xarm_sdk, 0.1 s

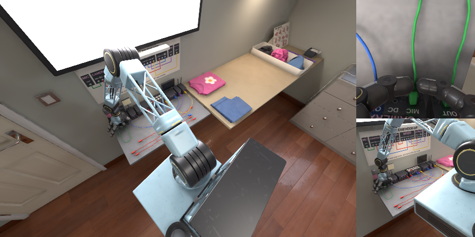R 757 41 31, 1 2 -100, 12 99 2, 3, tips 0 -15 158, 30 119 161, 0 12 160, -30 119 162. Base. Camera -9 151 994, 41 -42 -81, -72 -69 0
arm.set_servo_cartesian([757.4, 41.2, 30.6, 178.9, 0.6, 172.9])
arm.set_gripper_position(18)
arm.move_thumb(0.0, -14.9, 157.7)
arm.move_index(30.3, 119.4, 161.4)
arm.move_middle(0.0, 11.7, 159.6)
arm.move_ring(-30.3, 118.6, 162.0)
base.move(0.0, 0.0, 0.0)

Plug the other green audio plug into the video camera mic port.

arm.set_servo_cartesian([757.6, 41.1, 30.6, 178.9, 0.6, 173.0])
arm.set_gripper_position(73)
arm.move_thumb(0.0, -18.9, 157.7)
arm.move_index(30.3, 124.1, 156.8)
arm.move_middle(0.0, 17.1, 160.5)
arm.move_ring(-30.3, 124.8, 156.8)
